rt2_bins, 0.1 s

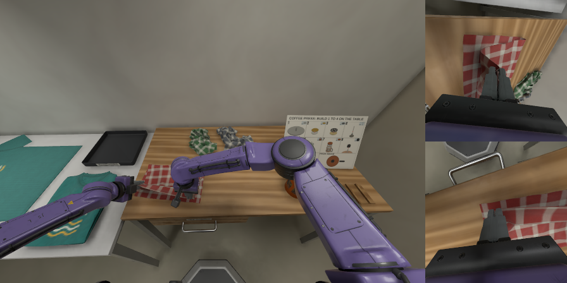R 411 104 921, 1 0 -100, 8 100 0, 2. L 460 342 930, 61 -18 -77, 78 -6 63, 6. Base. Head 0 45. Camera 131 1 1545, 71 0 -71, 0 -100 0

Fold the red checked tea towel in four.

0 136 127 137 128 124 127 252 134 130 136 128 133 128 255 128 128 128 128 128
